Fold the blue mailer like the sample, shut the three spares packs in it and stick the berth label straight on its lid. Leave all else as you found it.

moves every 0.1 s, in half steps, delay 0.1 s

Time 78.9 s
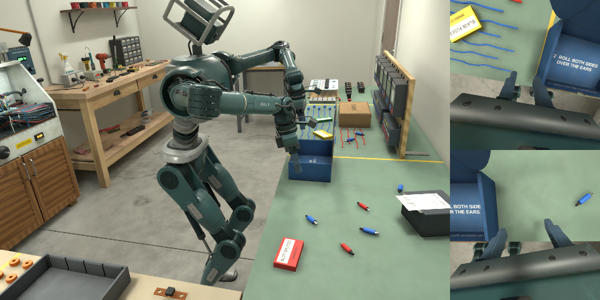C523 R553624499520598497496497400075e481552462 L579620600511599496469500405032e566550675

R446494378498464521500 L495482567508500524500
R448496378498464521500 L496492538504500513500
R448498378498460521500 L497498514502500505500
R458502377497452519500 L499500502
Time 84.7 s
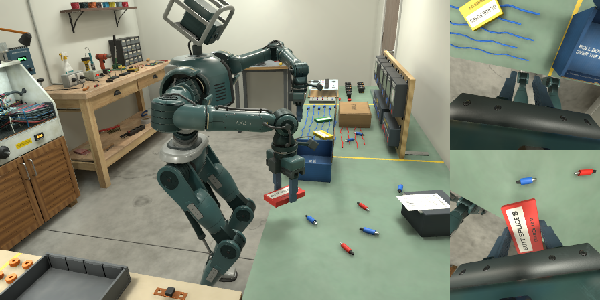C523 R538623464500600499538499407055e465556459 L578618609500600500469500405032e563550682

R540502622503534499500
R546502621502526501500
R550502621500524500500
R552502622501524498500
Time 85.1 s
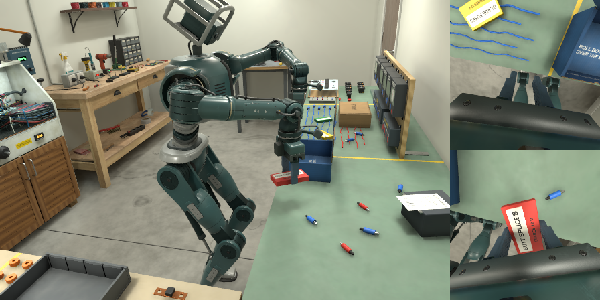C523 R548623489500600499517499401055e481552462 L578618609500600500469500405032e563550682

R551502619501524498500e599478535
R551502619503524499500e602476546
R551502619503524499500
R551502619501522498500
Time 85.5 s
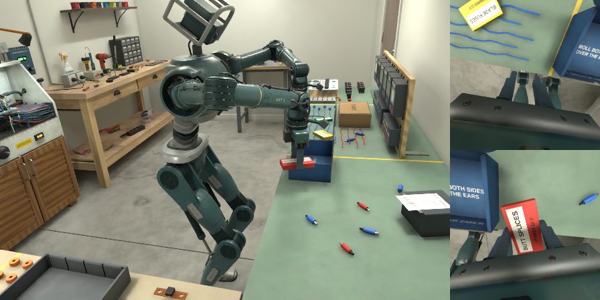C523 R559623514500600500499500400055e502548471 L578618609500600500469500405032e563550682

R551502619501522498500
R552502617501524498500e588494577
R550502616503524499500e582494585
R548502615502524501500
